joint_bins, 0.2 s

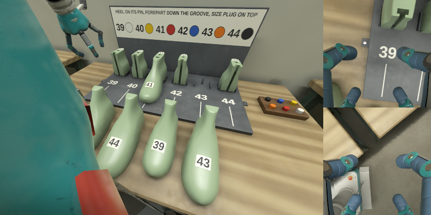R joints 81 88 -86 136 -107 67 29, 383 -325 225, 31 -1 -95, -72 -66 -23, 65, tips 0 -40 123, 39 0 123, 0 39 123, -39 0 123. L joints 33 129 -83 128 -113 26 31, 223 611 170, 26 23 -94, 96 -7 25, 68, tips 0 40 123, 41 0 123, 0 -41 123, -40 0 123. Torso joints 513. Base. Head 51 43. Camera 128 64 312, 46 57 -68, 78 -63 0

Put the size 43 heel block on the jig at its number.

128 128 128 128 128 128 128 134 128 128 128 128 128 128 128 128 128 128 128 128 128 128 128 128 128 128 128 137 128 128 128 128 128 128 128 128 128 128 128 128 128 128 128 128 128 128
